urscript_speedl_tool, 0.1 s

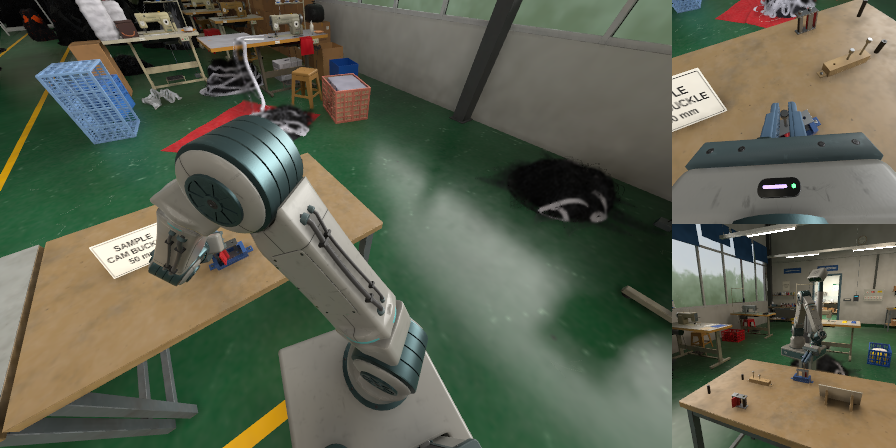R -372 529 419, -20 58 79, 97 -1 24, 12. Base. Camera 665, 0 75 66, 100 0 0

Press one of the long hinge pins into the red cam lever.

speedl(in_tool([-0.012, 0.000, 0.009, 0.00, 0.00, 0.00]), a=5)
rq_move(254)
set_base([0.000, 0.000, 0.00])
